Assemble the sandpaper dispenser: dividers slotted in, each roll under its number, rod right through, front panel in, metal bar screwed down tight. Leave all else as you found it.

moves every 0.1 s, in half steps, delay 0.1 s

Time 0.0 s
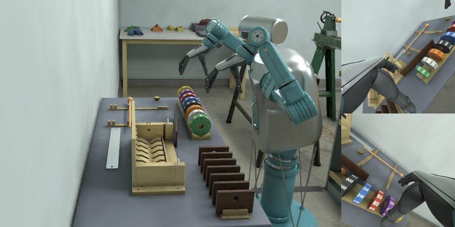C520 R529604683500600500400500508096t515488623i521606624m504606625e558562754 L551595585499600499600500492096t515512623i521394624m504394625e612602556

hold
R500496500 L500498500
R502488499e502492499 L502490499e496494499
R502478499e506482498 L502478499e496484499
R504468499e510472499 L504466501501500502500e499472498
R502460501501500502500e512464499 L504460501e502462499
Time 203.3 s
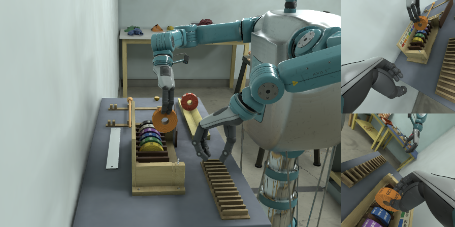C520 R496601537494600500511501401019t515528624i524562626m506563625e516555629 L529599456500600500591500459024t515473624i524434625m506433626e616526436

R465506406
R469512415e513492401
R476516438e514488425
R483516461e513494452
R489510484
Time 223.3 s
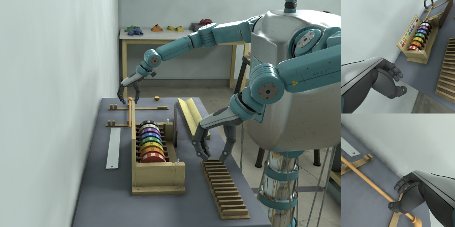C520 R456635668500600500401500489036t515521625i524572625m507572626e545561686 L529599456500600500591500459024t515473624i524434625m506433626e616526436

hold
R500502500t500504500i500498501m500497500
R500516500t500505500i500496501m500495500
R498530501t500501500i500498500m500499500
R498534501t500506499i500497499m500497499
R500528500t500501500m500499500
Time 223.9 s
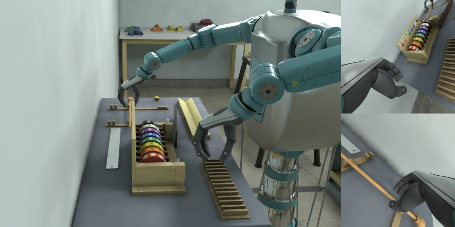C520 R455640668500600500401500489029t515525625i524569625m507569625e544563685 L529599456500600500591500459024t515473624i524434625m506433626e616526436

R502516499
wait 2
R500500500t500503500i500499501m500497500
Rt500505500i500496501m500494500
Rt500505500i500496500
Rt500505500i500493500m500494500
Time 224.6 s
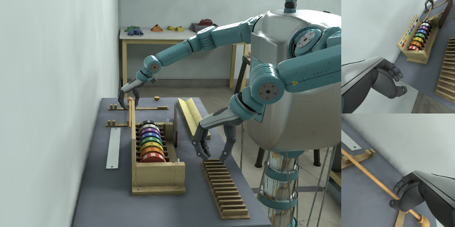C520 R456642668500600500401500489020t515529625i524566626m507564626e544564684 L529599456500600500591500459024t515473624i524434625m506433626e616526436

Rt500505500i500493500m500494500
Rt500505500i500494500m500494500
Rt500505500i500493500m500494500
Rt500505500i500493500m500494500
Rt500500499i500493499m499499499
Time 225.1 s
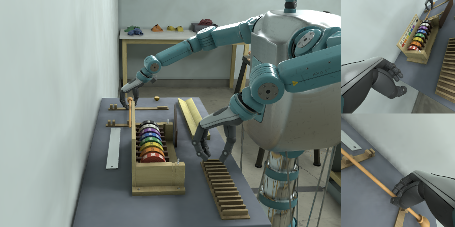C520 R456642668500600500401500489007t515535625i524557626m507557626e544564684 L529599456500600500591500459024t515473624i524434625m506433626e616526436

Rt500505498i499498498m499497498
R500502500t501510497i499497498m499496497
Rt501513497i498496498m500495498
Rt501512497
Rt501511497
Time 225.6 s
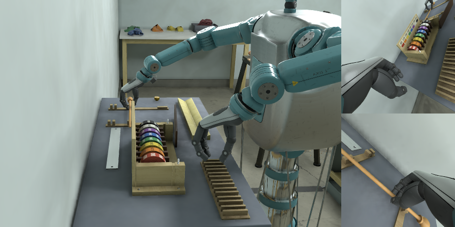C520 R456642668500600500401500489005t515536625i524556626m507556626e544564684 L529599456500600500591500459024t515473624i524434625m506433626e616526436

hold
hold
Rt500505499i500497499m500497499
Rt500501500i501500500m500499500
Rt500499500i500501500m500501500
Rt500499500i499502500m500502500
